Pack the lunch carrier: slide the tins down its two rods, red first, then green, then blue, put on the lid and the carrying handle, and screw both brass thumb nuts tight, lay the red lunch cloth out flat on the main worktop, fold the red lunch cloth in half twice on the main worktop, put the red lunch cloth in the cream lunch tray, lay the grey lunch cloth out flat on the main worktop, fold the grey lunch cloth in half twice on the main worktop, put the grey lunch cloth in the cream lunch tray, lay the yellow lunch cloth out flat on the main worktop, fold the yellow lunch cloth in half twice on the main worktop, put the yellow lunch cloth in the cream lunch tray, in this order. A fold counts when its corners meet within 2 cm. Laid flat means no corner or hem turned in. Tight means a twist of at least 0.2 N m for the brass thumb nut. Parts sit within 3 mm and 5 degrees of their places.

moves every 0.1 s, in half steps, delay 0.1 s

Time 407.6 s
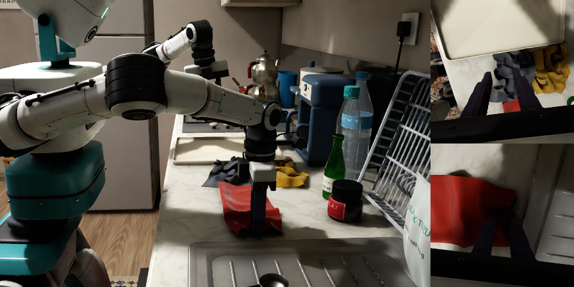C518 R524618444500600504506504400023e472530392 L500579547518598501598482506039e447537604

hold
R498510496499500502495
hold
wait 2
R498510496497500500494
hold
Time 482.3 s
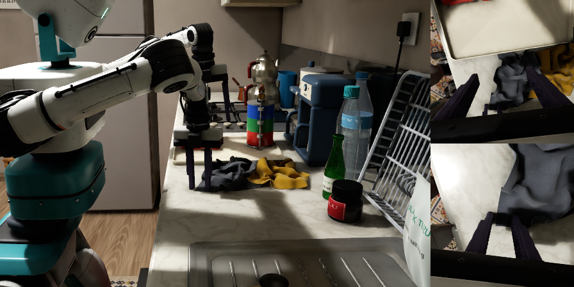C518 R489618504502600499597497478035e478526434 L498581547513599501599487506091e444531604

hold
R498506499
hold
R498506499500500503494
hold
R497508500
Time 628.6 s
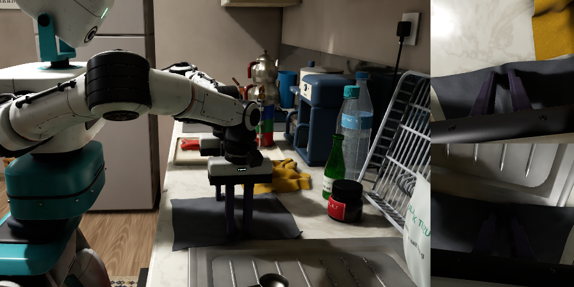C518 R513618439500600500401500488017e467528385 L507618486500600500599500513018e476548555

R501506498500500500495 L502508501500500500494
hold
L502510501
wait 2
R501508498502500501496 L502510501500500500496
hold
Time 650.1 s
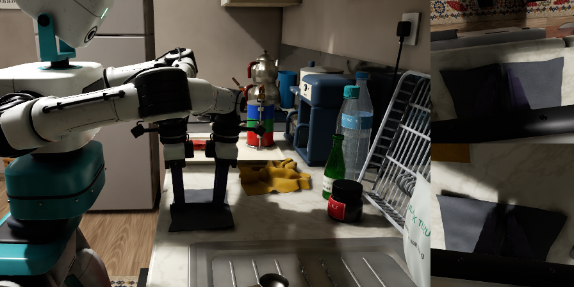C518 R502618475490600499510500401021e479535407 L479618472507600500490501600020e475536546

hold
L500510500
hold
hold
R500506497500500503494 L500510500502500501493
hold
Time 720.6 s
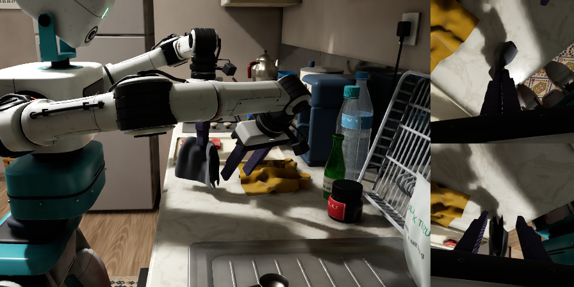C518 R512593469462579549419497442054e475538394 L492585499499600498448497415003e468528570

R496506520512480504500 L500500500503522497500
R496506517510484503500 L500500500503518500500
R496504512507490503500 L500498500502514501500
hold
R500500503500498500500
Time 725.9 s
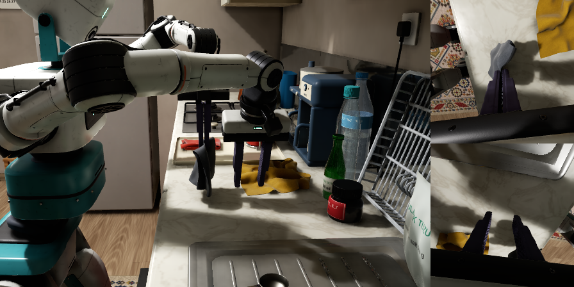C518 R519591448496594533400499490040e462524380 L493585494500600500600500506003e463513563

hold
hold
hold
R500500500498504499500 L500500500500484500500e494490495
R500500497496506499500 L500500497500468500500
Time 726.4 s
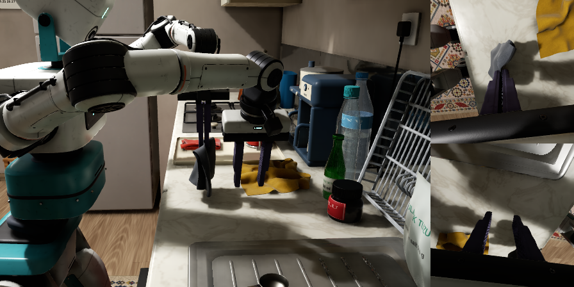C518 R519591448496594533400499490040e462524380 L493585494500600500600500506003e463513563

R499500494496506499500 L501498496499464502500
R501500496 L500500497499464502500
L500502497499464502500
R501500496 L500500497499464502500e494488495
L501500496497464500500
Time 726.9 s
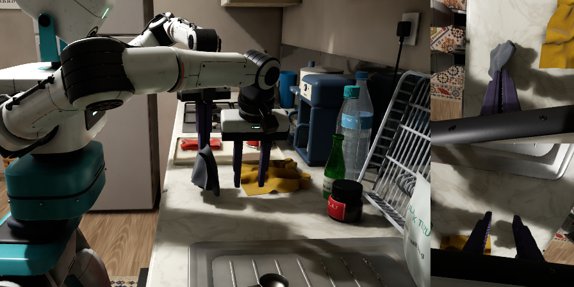C518 R519591447498595531400500494040e461523380 L493585493499600500593501537003e462511562

R500500497500500500497 L501500496497466500500
R500500497 L500502497499466502500
R501500496 L500502497499464502500
L500500497499464502500
R500500497 L500500497499464502500e491488495
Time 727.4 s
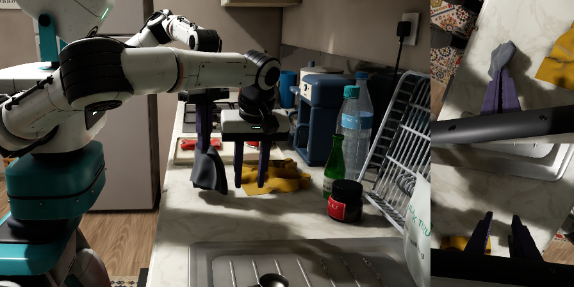C518 R519591447498595531400500494037e461524379 L493585492499600498575502566003e461509561

R500500497 L501500496499464502500
L501502496497466500500
R500500497 L500502497497466500500
R500500497500500500497 L501500498499464502500
L500500497499464502500
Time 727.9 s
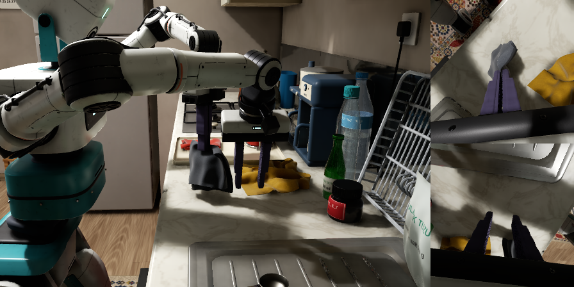C518 R519591446498595531400500494037e461524379 L493586492499600495549504587003e459507560

L501502496499464502500e492486494
L500502497499464502500
L500502497497466500500
L500502497497466500500
R501500498 L500502497499466502500
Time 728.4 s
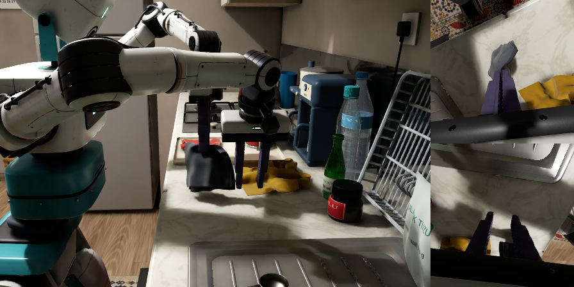C518 R519591446498595531400500494034e461524379 L493586491500600494517506598003e457504559

L500502497499472502500
L501500496500480500500
L501500498500490500500
L500500500e494494495
Le494494498
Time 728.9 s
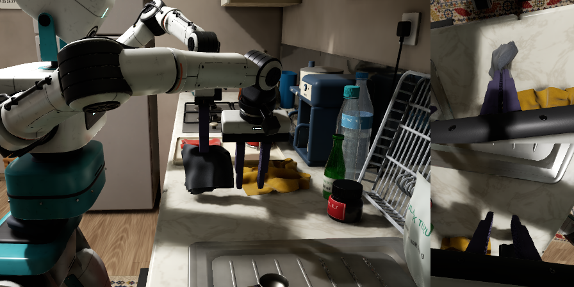C518 R519591445498595531400500494034e461524379 L493586490500600493494507600003e456503558

hold
hold
hold
hold
L500500500500498500500
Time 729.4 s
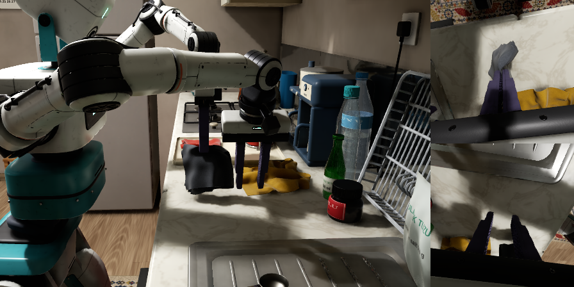C518 R519591445498595531400500494034e461524379 L493586490500600493495507600003e456502558

hold
L499500504
L500502510498500499500
L499504520496500499500
L497506529494500501500
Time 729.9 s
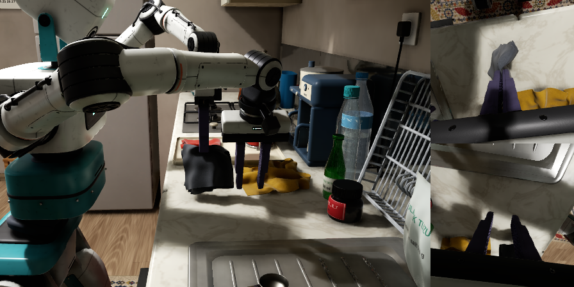C518 R519591445498595531400500494034e461524379 L493586491501600493494507600003e455502559

L499508533494500501500
L499508533494500501500
L498508534494498501500
L498508534494498501500
L496508533494500501500
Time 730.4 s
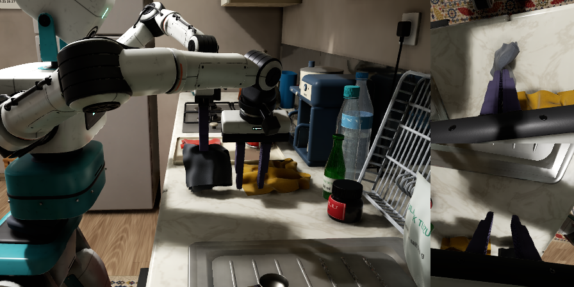C518 R519591445498595531400500494034e461524379 L493588500501599487494513599003e453504570

L498508532494500501500e484506539
L499510533496500499500
L498508534496500499500
L498508534494500501500
L498508534494500501500
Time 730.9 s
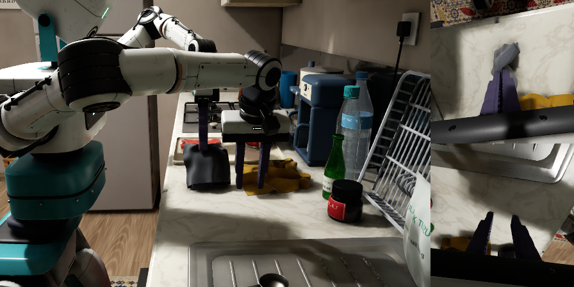C518 R519591445498595531400500494034e461524379 L492591509501598482494518598003e449507581

L498510534494500501500
L498510532496498499500
L498510532496498499500
L499508533494500501500e484530541
L498510534494500501500e485536544
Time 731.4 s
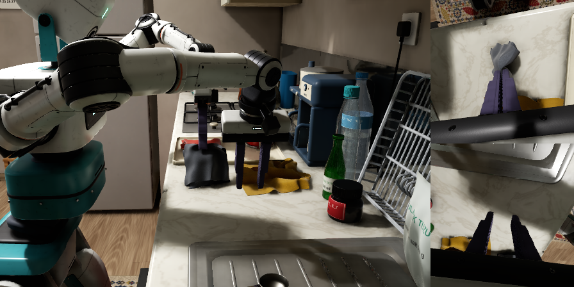C518 R519591445498595531400500494034e461524379 L491593518502597477493523597003e445512592

L499512533494500501500e483528537
L498512532494500501500
L498514532496500499500
L498514532496500499500
L498514532494500501500
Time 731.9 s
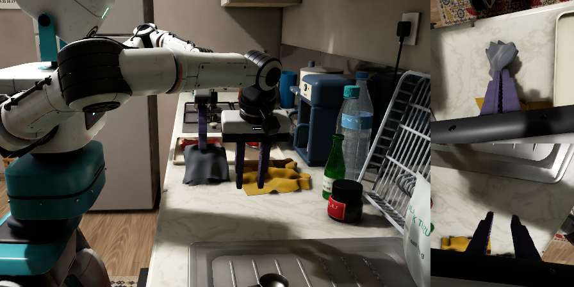C518 R519591445498595531400500494034e461524379 L491597527502596471494529596003e440520602

L498514532494500501500
L498512532496500499500e478534531
L498512534496500499500e477534528
L498512534e478528524
L498512534e481520518
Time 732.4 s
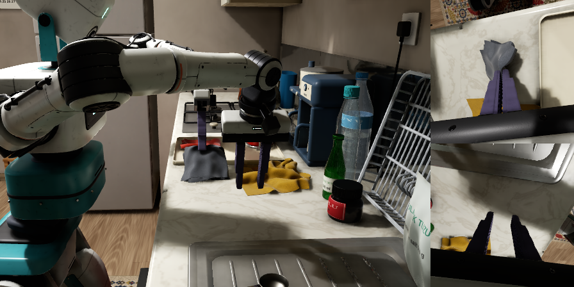C518 R519591445498595531400500494034e461524379 L490600536502594466494534594003e434528609

L499510533
L499510533
L498510534
L497510536
L498510534
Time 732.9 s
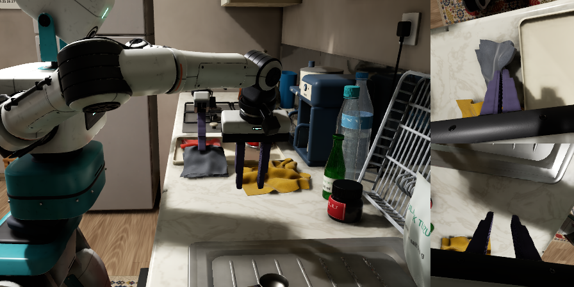C518 R519591445498595531400500494034e461524379 L490603545502594466494534594003e429533614

L498508534e480524515
L497508536
L498508537
L499506536503500500500
L498506534506500499500
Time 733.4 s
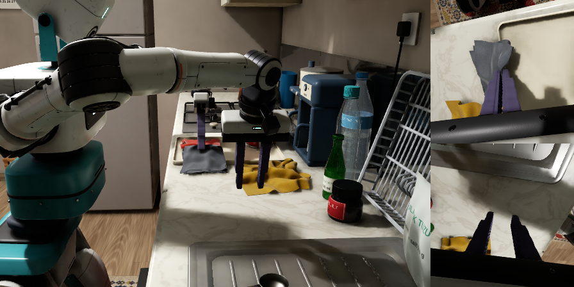C518 R519591445498595531400500494034e461524379 L489606555502594466494534594003e423538617

L498506534
L498506534504500501500
L497506536504500501500
L498506537504500501500
L498506537504500501500
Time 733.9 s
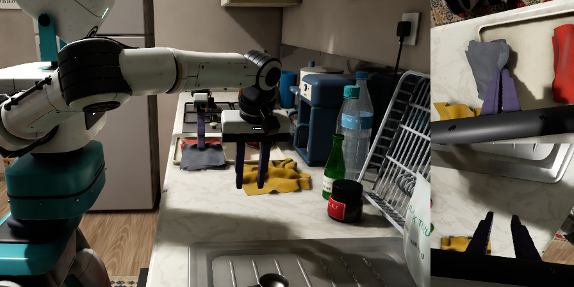C518 R519591445498595531400500494034e461524379 L488607565502595470494530595003e420541619

L498506534507500501500
L498506534507498501500
L499506536507498501500
L498508534507500501500
L498508532507500501500
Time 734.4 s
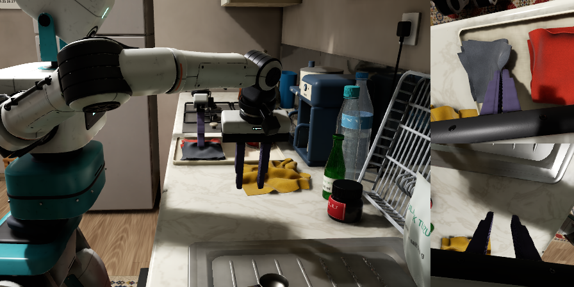C518 R519591445498595531400500494034e461524379 L488609575502597475493525597003e417543620

L498506524506500499500
L500504516504500501500
hold
L500500500
hold
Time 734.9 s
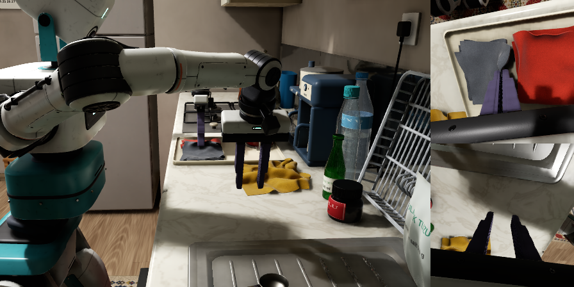C518 R519591445498595531400500494034e461524379 L487610580501598480493520598003e416543620

hold
L500502500501500498500
L500506500
L500508500503500500500
L502510501506500499500
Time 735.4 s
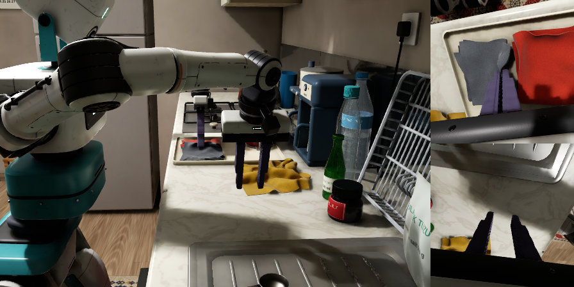C518 R519591445498595531400500494034e461524379 L487611580502598480494520598003e416543620

L502510501507500501500
L500510500507500501500
L499508502507500501500
L500506503507500501500
L501506506507500501500
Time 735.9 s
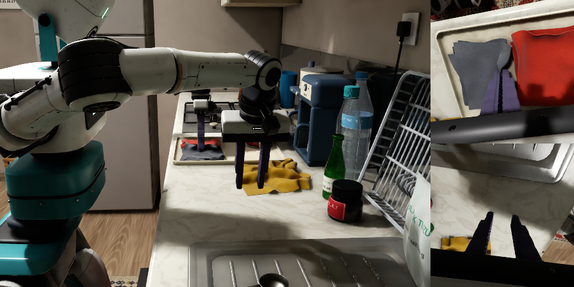C518 R519591445498595531400500494034e461524379 L487614581501599487494513599003e418543620

L500506510508500499500
L500504510506500499500
L499502507504500501500
hold
hold
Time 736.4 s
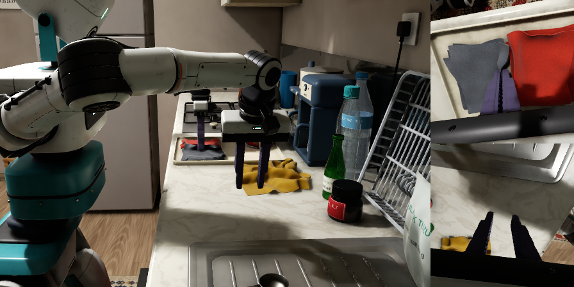C518 R519591445498595531400500494034e461524379 L487614582501600492494508600003e419542619

L500502500
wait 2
L502502501503500500510
L502502501506500499515
L500502497504500501500
L499500494502500501519
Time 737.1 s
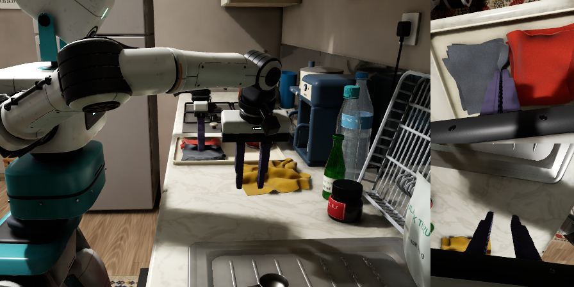C518 R519591445498595531400500494034e461524379 L488615582501600495494505600004e420542619

L501498493
L500498490
L501496493
L501496496
hold
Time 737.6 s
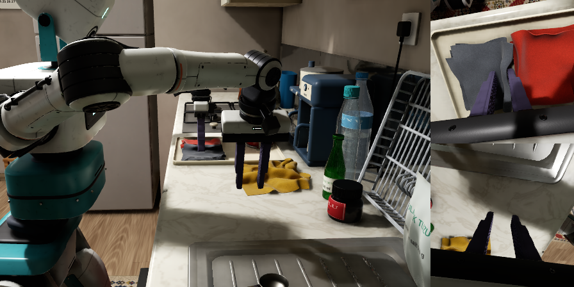C518 R519591445498595531400500494034e461524379 L488614581500600495494505600022e421541619

hold
hold
L500490500
L500482500
L500474497
L500470497503500500503
